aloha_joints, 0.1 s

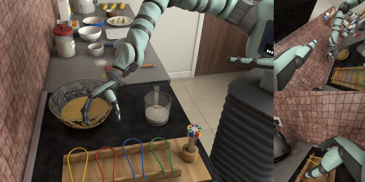R joints 104 48 -122 71 72 -13 124, 704 -174 206, 32 63 -71, 89 -45 0, 70, tips 13 -2 104, 17 81 105, 3 81 105. L joints 73 57 -31 82 139 -79 -10, 538 140 398, 15 -45 -88, -27 84 -47, 24, tips 47 -87 62, 22 -118 85, 3 -130 85. Torso joints 338. Base. Camera 927 267 657, -49 -64 -59, -79 61 0
[1.281, 0.995, -0.541, 1.431, 2.429, -1.383, -0.176, 0.30, 0.047, -0.087, 0.062, 0.022, -0.118, 0.085, 0.003, -0.130, 0.085, 1.820, 0.843, -2.123, 1.232, 1.257, -0.221, 2.173, 0.87, 0.013, -0.002, 0.104, 0.017, 0.081, 0.105, 0.003, 0.081, 0.105, 0.338, 0.000, 0.000, 0.000]

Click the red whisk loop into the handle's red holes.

[1.270, 0.980, -0.512, 1.435, 2.409, -1.402, -0.159, 0.30, 0.047, -0.088, 0.063, 0.023, -0.120, 0.082, 0.003, -0.131, 0.084, 1.786, 0.863, -2.053, 1.240, 1.249, -0.262, 2.150, 0.87, 0.013, -0.002, 0.105, 0.017, 0.080, 0.106, 0.003, 0.081, 0.106, 0.333, 0.000, 0.000, 0.000]
